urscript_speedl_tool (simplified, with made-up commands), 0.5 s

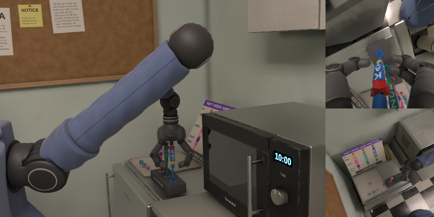R 15 498 1434, 0 100 0, -99 0 13, 42, tips 0 -33 158, 15 32 160, -15 31 160. Base. Camera 597, -1 18 98, 100 5 0

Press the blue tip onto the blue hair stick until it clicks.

speedl(in_tool([0.001, 0.000, 0.020, 0.00, 0.00, 0.00]), a=5)
rq_move(185)
set_thumb([0.000, 0.000, 0.000])
set_index([0.000, 0.000, 0.000])
set_middle([0.000, 0.000, 0.000])
set_base([0.000, 0.000, 0.000])
